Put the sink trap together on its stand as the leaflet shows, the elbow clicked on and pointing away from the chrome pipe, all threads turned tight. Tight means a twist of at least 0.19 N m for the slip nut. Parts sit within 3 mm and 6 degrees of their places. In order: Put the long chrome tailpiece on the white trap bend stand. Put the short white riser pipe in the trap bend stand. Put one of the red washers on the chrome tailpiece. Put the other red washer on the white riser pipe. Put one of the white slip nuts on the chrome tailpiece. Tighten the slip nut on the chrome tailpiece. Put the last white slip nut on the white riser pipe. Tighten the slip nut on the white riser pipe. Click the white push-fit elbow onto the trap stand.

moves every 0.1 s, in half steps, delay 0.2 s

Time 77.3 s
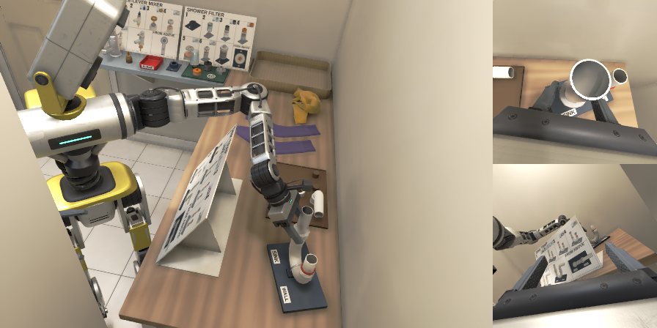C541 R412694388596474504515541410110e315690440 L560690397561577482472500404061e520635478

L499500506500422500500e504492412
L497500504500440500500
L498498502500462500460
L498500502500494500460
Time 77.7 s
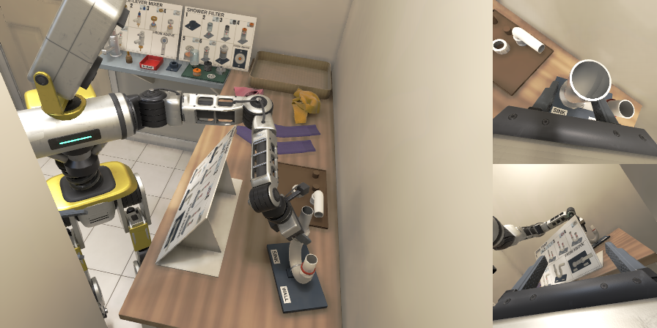C541 R412694388596474504515541410110e315690440 L561691399560577522534500406061e522634457

L501500496500526500490
L503500494500552500490
L503500494500570500490
L501500492500582500500
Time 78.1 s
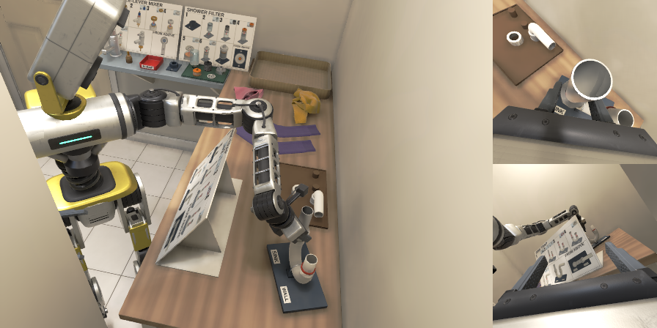C541 R412694388596474504515541410110e315690440 L560691399559577523536500407050e522634459

L501502492500586500500
L499502492500586502500
L497502491500584502500
L497502493500582500500
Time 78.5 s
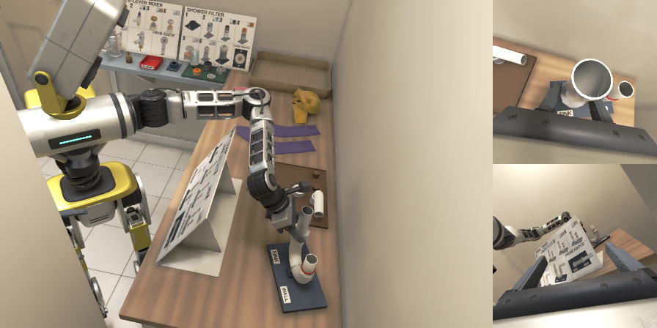C541 R412694388596474504515541410110e315690440 L561691398563577489483500401050e521635475

L495502493500578500500
L495502495500570502500
L495502495500566500500
L495502495500562500500
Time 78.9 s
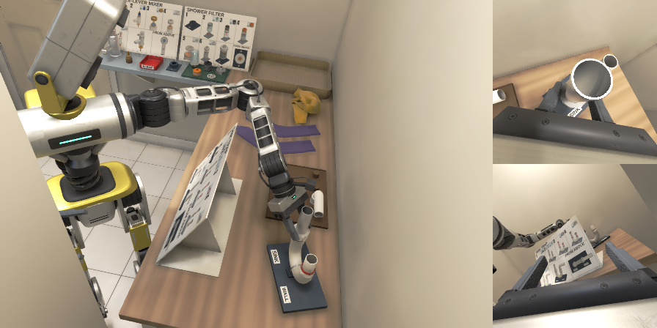C541 R412694388596474504515541410110e315690440 L560691397544577455428500430050e515638490

L494502497500562500500
L494502497500564500500
L494502497502566500500
L494502499502572500500
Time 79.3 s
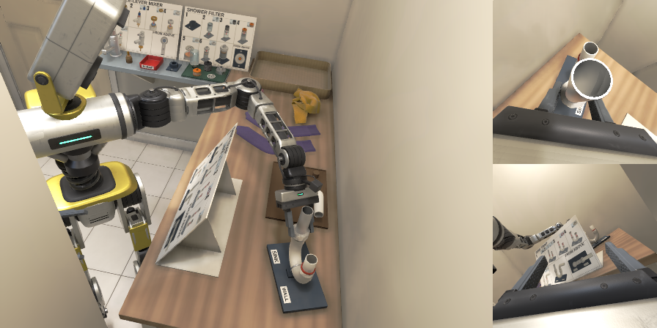C541 R412694388596474504515541410110e315690440 L559691396514577438402500478050e515638491

Re498500500 L494502499500576500500e527488433
L494502499500578500500
L494502501500574500500
L496502499500560500500
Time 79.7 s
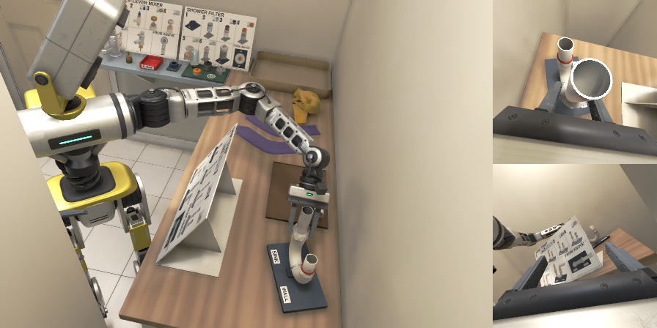C541 R412694388596474504515541410110e315690440 L558691396484577439403500526050e519637482

L496502499500542500500
L498502500500522500500
hold
hold
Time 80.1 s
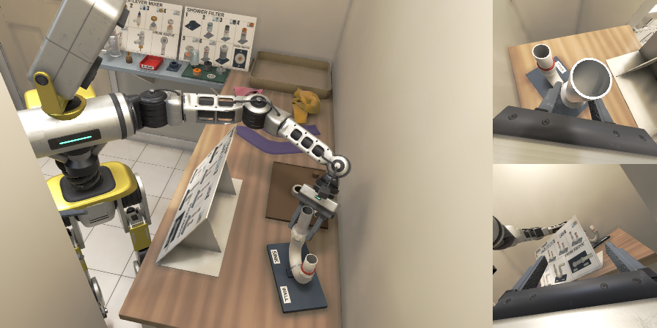C541 R412694388596474504515541410110e315690440 L557691397458577452425500566050e522637464

L500502498500484500511
L500502498502466500500
L503502496502446500500
L506500499500430500500
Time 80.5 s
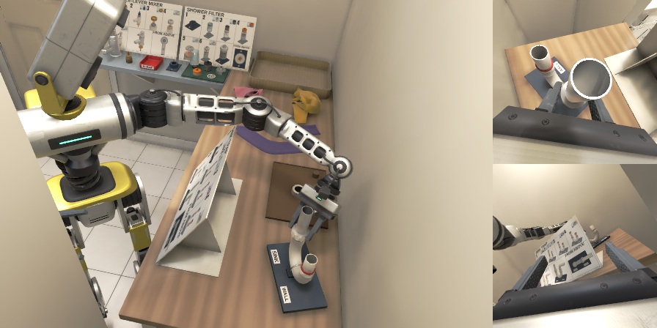C541 R412694388596474504515541410110e315690440 L557691397461577450421500562061e522637469

L506500501500424500500
L506500501500422500500
L504498499500426500500
L502498500498432500500
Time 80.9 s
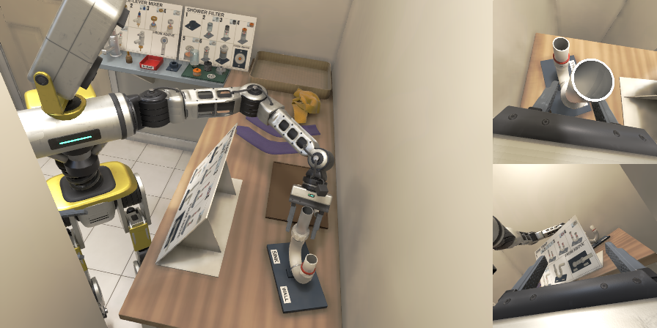C541 R412694388596474504515541410110e315690440 L558691396487578439402500521061e518637483

L504498501498436500500
L504500501500438502500
L504502501500438502500
L506502503500434500500
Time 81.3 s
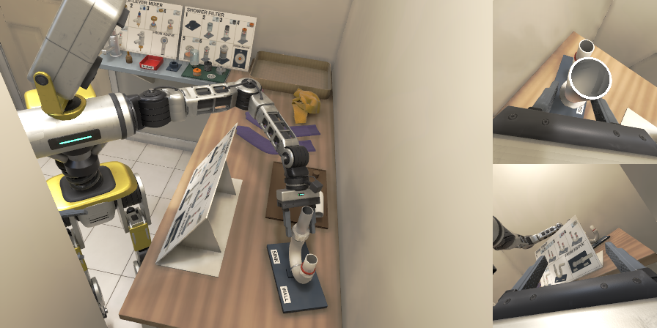C541 R412694388596474504515541410110e315690440 L559691396523577441407500463061e514638493

L506500503500430500500
L506498503500424500500e520488453
L505498505500418500500
Re500500500 L505500505500414500500e528478417
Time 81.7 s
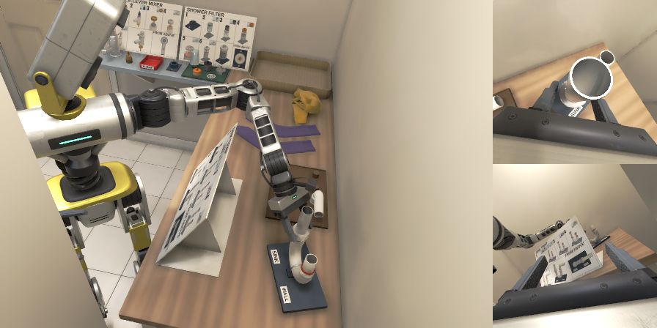C541 R412694388596474504515541410110e315690440 L560691397549578460437500422061e517637487

L503502507500412500500
L503498507500414498500
L499502506500418500500
L497500506500424500500e504492412
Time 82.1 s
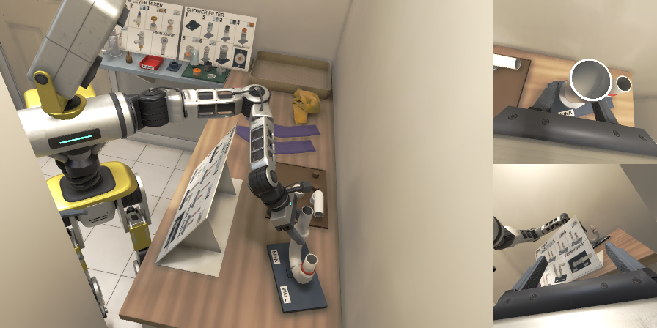C541 R412694388596474504515541410110e315690440 L561691398563577493489500401061e521634472

L497500504500440500500
L498498502500460500460
L500500502500494500460
L502500498500526500460
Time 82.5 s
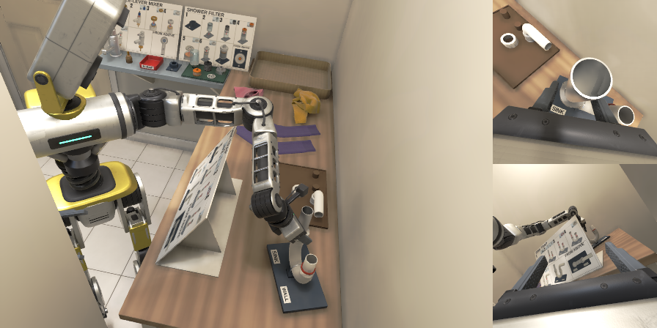C541 R412694387596474504515541410110e315690440 L560691399558577527543500410061e522633454

L503500496500552500490
L503500494500570500490
L503500492500582500490
L501500492500586500500
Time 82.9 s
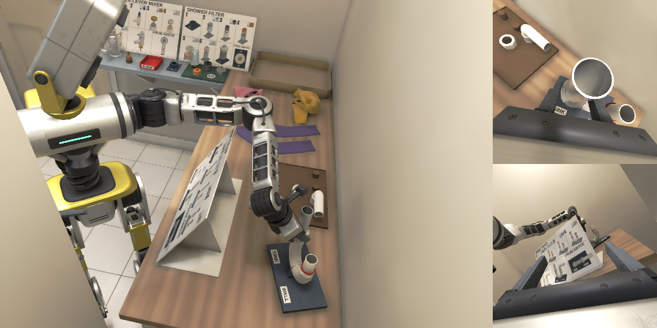C541 R412694388596474504515541410110e315690440 L560691399561577519531500405049e522633459

L501502492500586500500
L499502492500586500500
L499502492500582500500
L497502493500578502500
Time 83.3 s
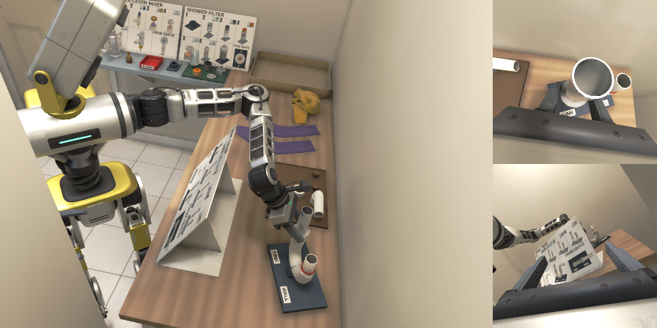C541 R412694388596474504515541410110e315690440 L560691398560577479468500405049e519636479

L497502493500572500500
L497502495500564500500
L497502495500562500500
L497502495500562500500
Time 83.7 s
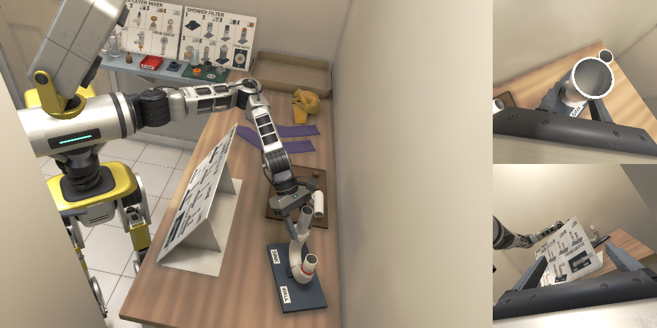C541 R412694388596474504515541410110e315690440 L560691397538577449420500440049e515638492

L497502495500564500500
L494502497502566500500
L494502497502570500500
Re500502500 L494502497500576500500e527488431
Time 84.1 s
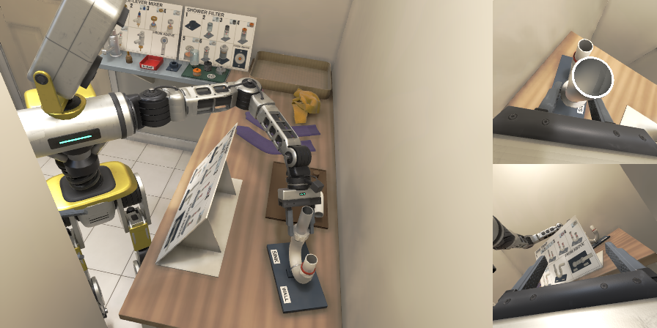C541 R412694388596474504515541410110e315690440 L559691397506577437400500491049e516638489

L494502499500578500500
L494502499500576500500
L496502499500560500500
L496502499500538500512
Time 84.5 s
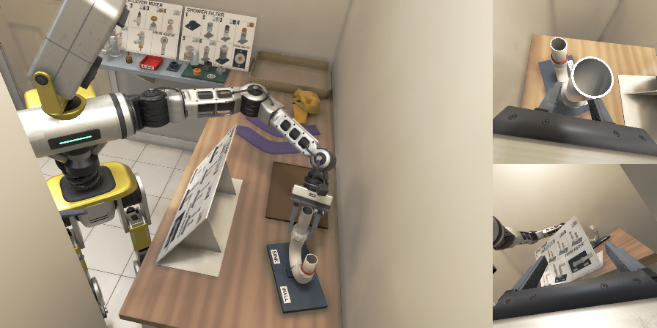C541 R412694388596474504515541410110e315690440 L558691397470577444411500546049e521636472

L498502498500506500500
L500502498500476500500
L502500500500450500500
L502500500502430500500
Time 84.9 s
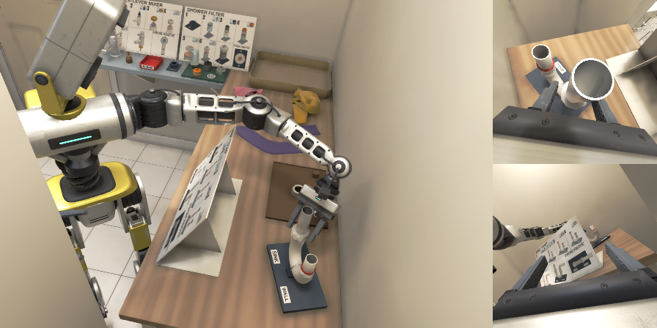C541 R412694387597474504515541410110e315690440 L558691396461577450421500561061e522637468

L504500499502422500500
L506500499500422500500
L504500499500428500500
L502500498498432500500
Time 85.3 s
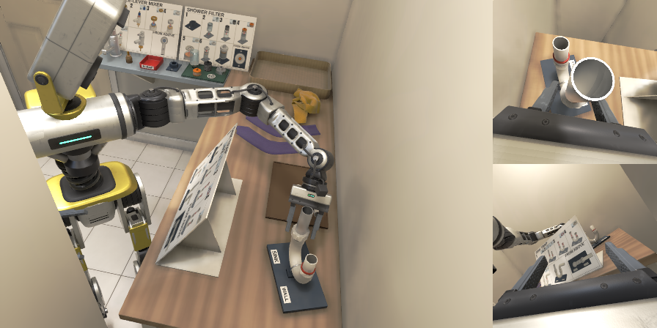C541 R412694388596474504515541410110e315690440 L558691396487578439402500521061e518637483

L504500501498436500500
L504500503500438502500
L504500503500436502500
L506500503500434500500
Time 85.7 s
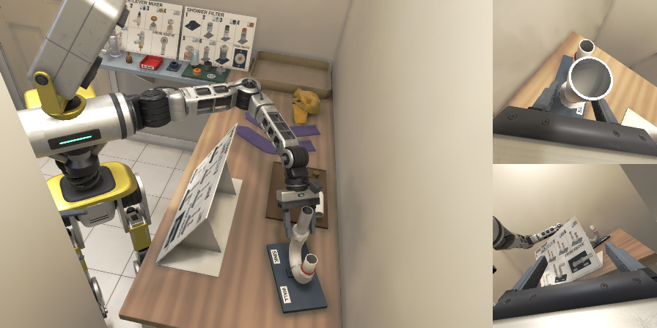C541 R412694388596474504515541410110e315690440 L559691396520577440405500469061e514638492

L506500503500430500500
L506500503500426500500
Re498500500 L506500503500420500500e527478433
L505500505500414500500
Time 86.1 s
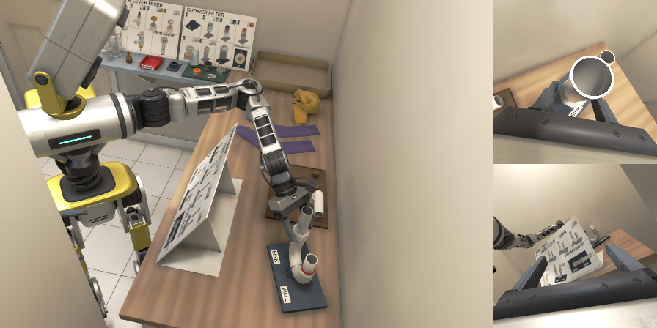C541 R412694388596474504515541410110e315690440 L560691397549577460437500422061e517637487

L505496507500412498500
L499502508500412500500
L499500506500416500500
L499500504500424500500
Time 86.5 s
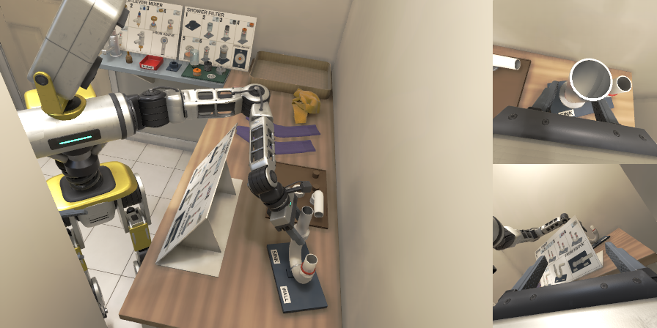C541 R412694388596474504515541410110e315690440 L561691398564577498497500400061e522633467

L497500504500440500500e499492431
L497500504500462500460
L500500500500494500460
L500502498500524502460
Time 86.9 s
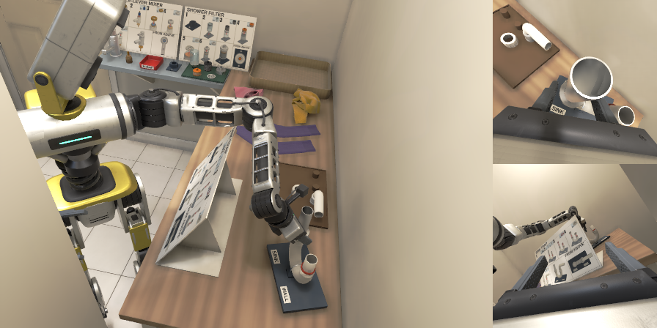C541 R412694387596474504515541410110e315690440 L560691399557577528543500410061e522632454

L503500496500552502490
L503502494500572500490
L503502492500582500490
L501502492500586500500
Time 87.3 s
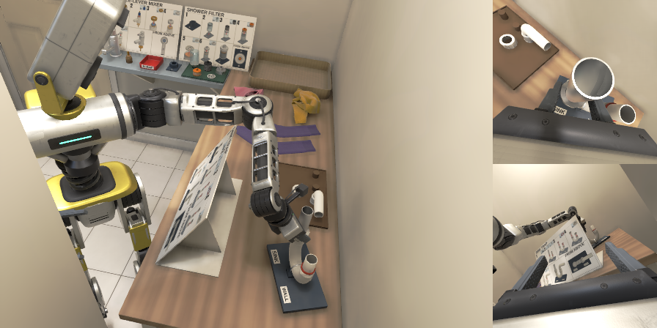C541 R412694388596474504515541410110e315690440 L560691399562577515524500403049e522632463

L501502492500586500500
L499502492500586500500
L497502493500582500500
L497502493502578502500
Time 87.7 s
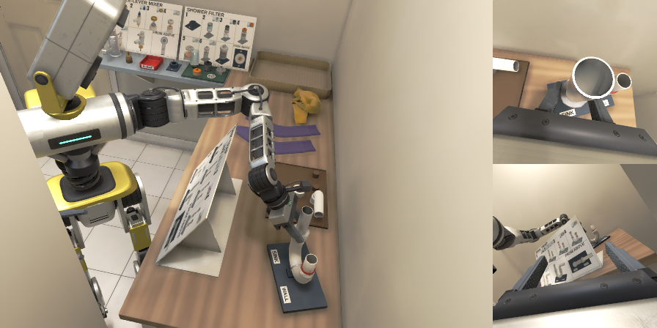C541 R412694388596474504515541410110e315690440 L560691398560577479467500405049e519635479

L497502493502572500500
L497502495500564500500
L497502495500562500500
L497502495500562500500
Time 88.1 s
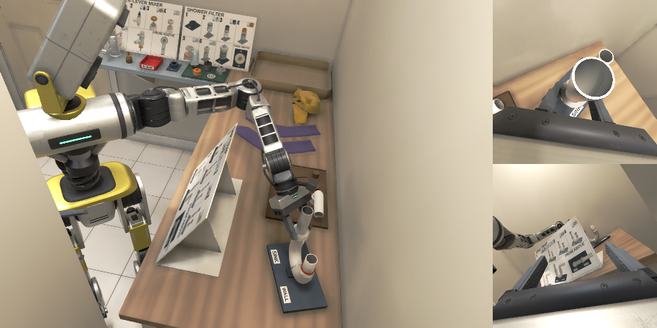C541 R412694388596474504515541410110e315690440 L560691397534578447416500445049e514638493

L497502495500562500500
L494502497500562500500
L494504497500568500500
Re500500500 L494502497500576500500e527484433
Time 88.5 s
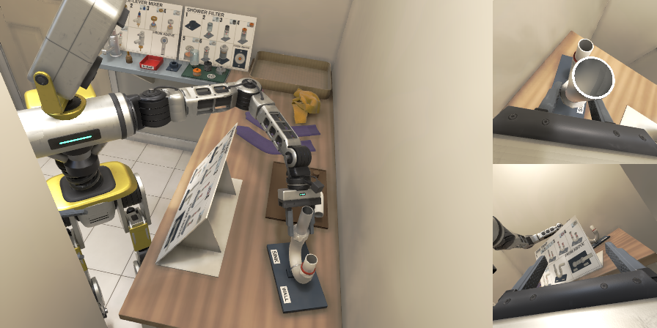C541 R412694388596474504515541410110e315690440 L559691397510577437401500484049e515638491

L494502499500580500500
L494502499500576500500
L496502499500560500500
L496502499500544500500
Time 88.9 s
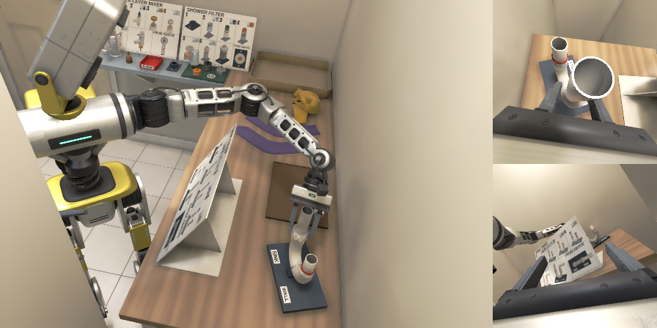C541 R412694388596474504515541410110e315690440 L558691397475577441408500539050e520636477

L498502500500524500500
L498502498500508500500
hold
hold
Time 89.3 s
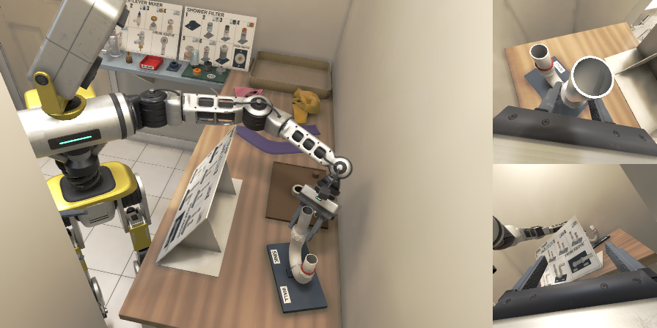C541 R412694388596474504515541410110e315690440 L557691397457577453426500567049e522637463

L500502498500486500512
L501502496500468500500
L500502498502446500500
L504500501502430500500
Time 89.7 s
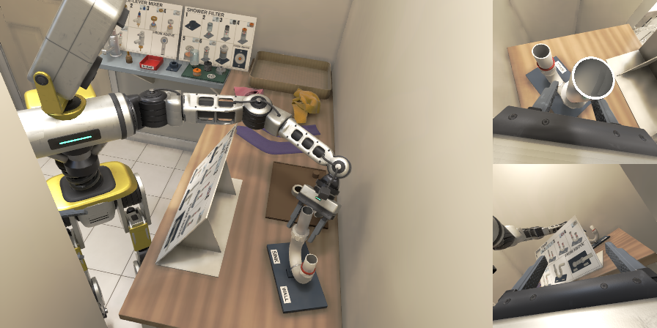C541 R412694387596474504515541410110e315690440 L558691396463577448419500559061e522636468

L504500501500424500500
L504500501500422500500
L504500499500428500500
L504498499498434500500
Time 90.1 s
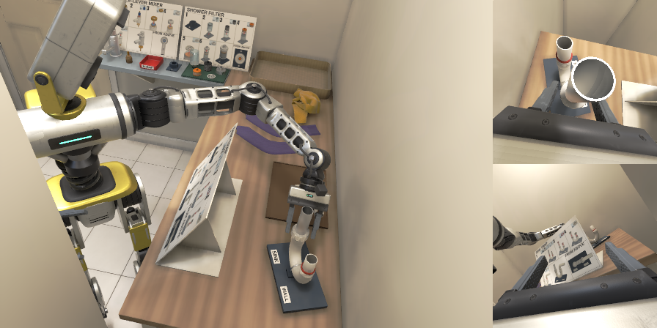C541 R412694388596474504515541410110e315690440 L558692396496578437400500506061e517637487

L504500501498438500500
L504500501500438502500
L504500503500438502500
L506500503500436500500
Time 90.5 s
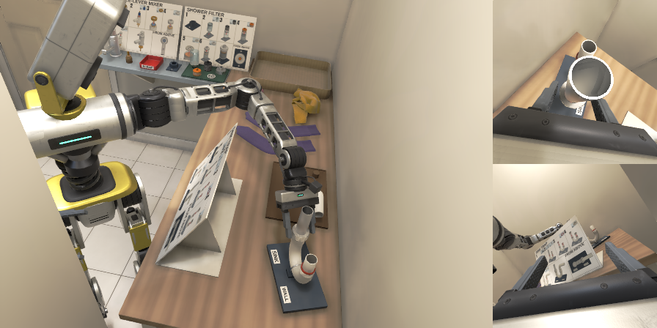C541 R412694388596474504515541410110e315690440 L559691396523577441407500464061e514638492

L506502503500432500500
L506500503500428500500
Re500500500 L505498505500422500500e524478437
L503500505500416500500
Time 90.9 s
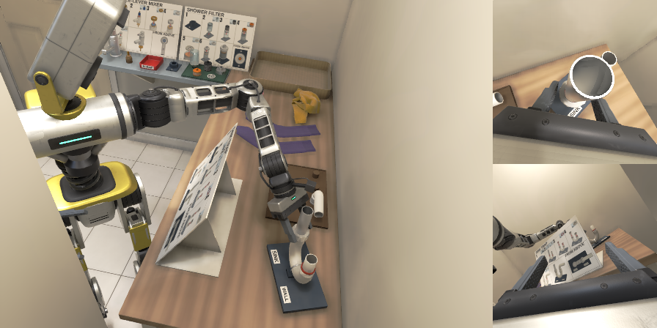C541 R412694388596474504515541410110e315690440 L560692397548577459435500424061e516638490

L505498505500412500500
L501502506500412500500
L499500506500416500500
L497500506500422500500e505490410
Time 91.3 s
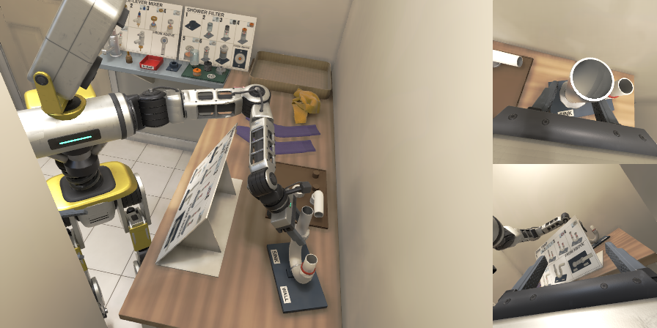C541 R412694388596474504515541410110e315690440 L561691398563577496494500400061e521633473

L497500504500436500500
L498500502500456500460
L500502502500488500460
L502500498500520500460
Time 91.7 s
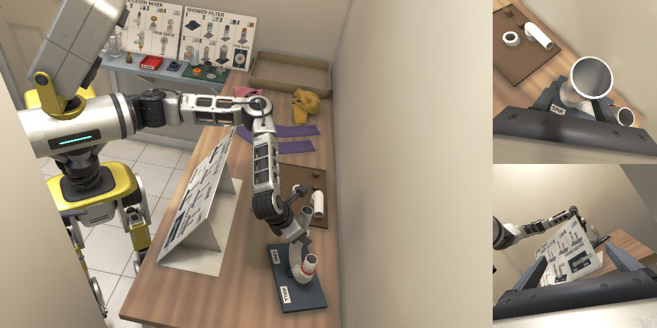C541 R412694387596474504515541410110e315690440 L560691399557577529545500411060e522631454

L503502496500548500490
L503502494500568500490
L503502494500580500490
L501502492500584500500
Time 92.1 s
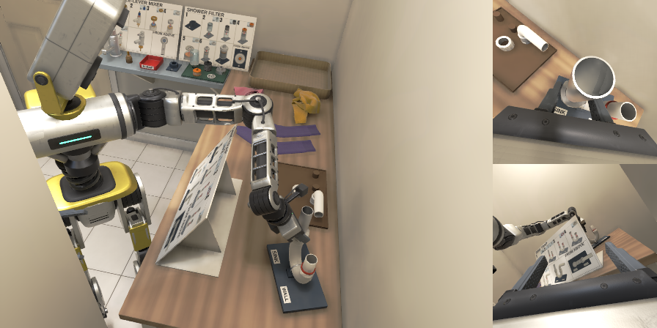C541 R412694388596474504515541410110e315690440 L560691399561577517526500403050e522632457

L501502492500586502500
L499502492500586502500
L499502492500582500500
L497502493500576500500
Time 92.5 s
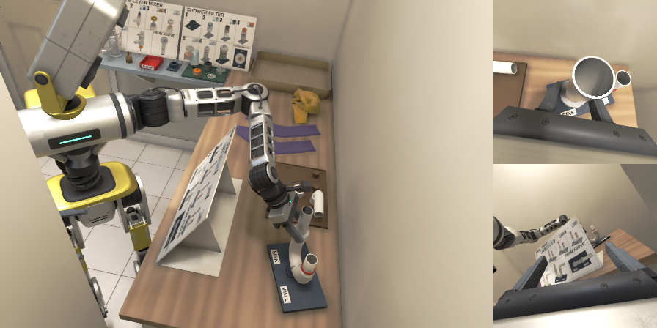C541 R412694388596474504515541410110e315690440 L560691398559577476463500407050e520635478

L497502493500570500500
L497502495500566500500
L497502495500562500500
L497502495500562500500
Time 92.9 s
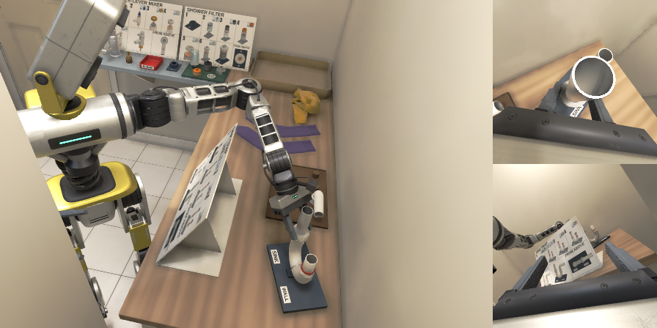C541 R412694388596474504515541410110e315690440 L560691397533577446415500447050e514638492

L497502495500562500500
L496502497500562500500
L494504497500566500500
Re500500500 L494504497502574500500e526482437
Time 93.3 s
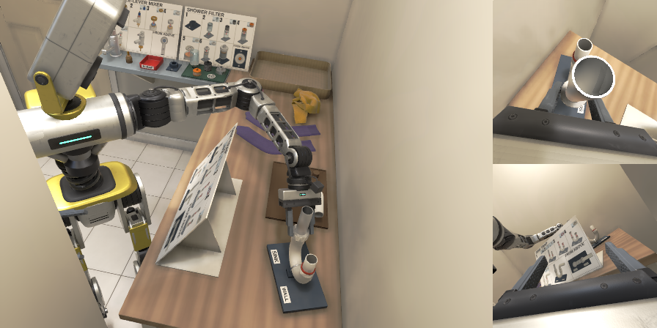C541 R412694388596474504515541410110e315690440 L559691397509577437401500486050e515638492

L494502497500578500500
L494502499500578500500
L494502499500568500500
L496502499500550500511
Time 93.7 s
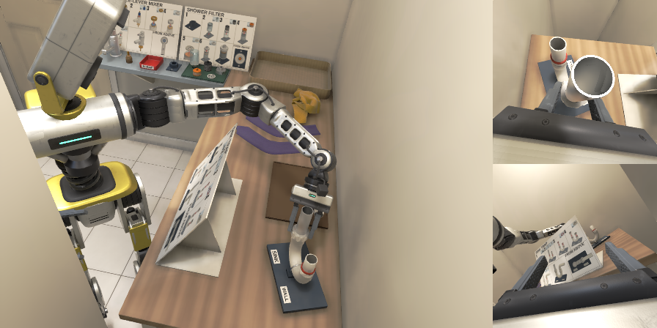C541 R412694388596474504515541410110e315690440 L558691397470577444412500548050e521635474

L498502498500520500500
L498502498502488500500
L500502502502458500500
L504500501502436500500
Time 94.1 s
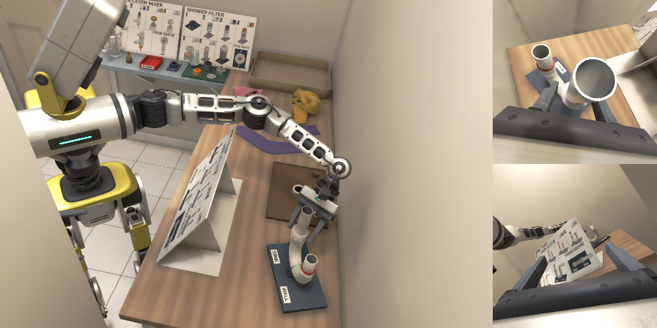C541 R412694387596474504515541410110e315690440 L557692396459577451423500564061e522636464

L506500501500424500500
L504500499500422500500
L504500499500426500500
L504500499500432500500
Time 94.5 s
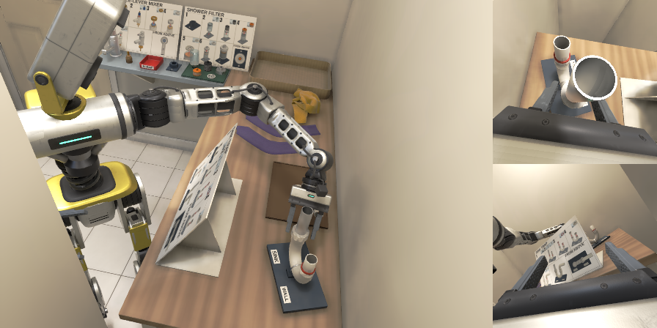C541 R412694388596474504515541410110e315690440 L558692396492578437401500512061e517637486

L504500501500436500500
L504498501500438500500
L504500501500438500500
L504502503500436500500
